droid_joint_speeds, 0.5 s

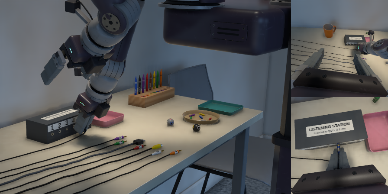R joints -46 83 12 68 76 -22 138, 473 121 28, 51 0 -86, 13 -99 7, 7. L joints 60 36 42 133 -49 -68 149, 306 303 232, 77 -6 -64, -8 -100 0, 94. Torso joints 835. Camera -483 948 447, 63 -73 -25, -75 -66 2

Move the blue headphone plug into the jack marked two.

[-0.18, 0.13, -0.19, -0.04, 0.42, -0.04, -0.27, 1.00, -0.01, 0.00, -0.01, -0.01, 0.01, 0.01, 0.02, 0.00, 0.000]
